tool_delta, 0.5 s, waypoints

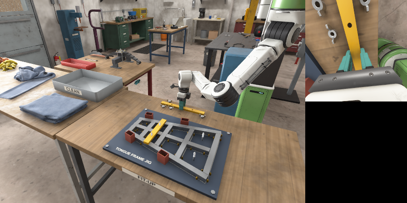R 197 643 1035, 0 100 0, 48 0 88, 28. Base. Camera 658, -1 50 87, 100 1 0

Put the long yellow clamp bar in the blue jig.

R499499477500500500472 B500500500
